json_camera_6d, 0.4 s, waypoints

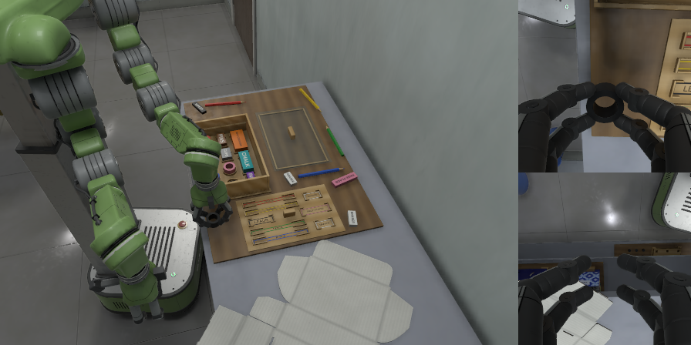R -240 289 852, 0 67 75, -24 -72 65, 25, tips 18 -21 146, 18 20 147, -18 20 147, -18 -21 146. L -130 126 1081, 0 67 74, 97 -18 16, 18, tips 19 18 146, 18 -17 146, -18 -17 146, -18 18 146. Base. Camera 964, 0 -67 -74
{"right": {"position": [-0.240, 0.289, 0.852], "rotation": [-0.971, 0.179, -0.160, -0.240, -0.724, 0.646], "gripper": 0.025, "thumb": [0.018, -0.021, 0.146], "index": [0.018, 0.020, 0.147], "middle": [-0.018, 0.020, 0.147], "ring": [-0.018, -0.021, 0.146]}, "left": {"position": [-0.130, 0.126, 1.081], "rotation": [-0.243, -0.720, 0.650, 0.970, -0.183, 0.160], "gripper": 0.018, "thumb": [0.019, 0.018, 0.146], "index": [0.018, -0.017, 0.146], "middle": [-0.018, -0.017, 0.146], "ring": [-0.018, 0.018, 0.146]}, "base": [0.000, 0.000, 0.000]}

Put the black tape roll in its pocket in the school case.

{"right": {"position": [-0.240, 0.290, 0.853], "rotation": [-0.971, 0.179, -0.160, -0.240, -0.724, 0.646], "gripper": 0.025, "thumb": [0.018, -0.021, 0.146], "index": [0.018, 0.021, 0.147], "middle": [-0.018, 0.020, 0.147], "ring": [-0.018, -0.021, 0.146]}, "left": {"position": [-0.110, 0.045, 1.093], "rotation": [-0.235, -0.726, 0.646, 0.972, -0.175, 0.157], "gripper": 0.002, "thumb": [0.019, 0.010, 0.143], "index": [0.018, -0.005, 0.142], "middle": [-0.018, -0.005, 0.142], "ring": [-0.018, 0.006, 0.142]}, "base": [0.000, 0.000, 0.000]}
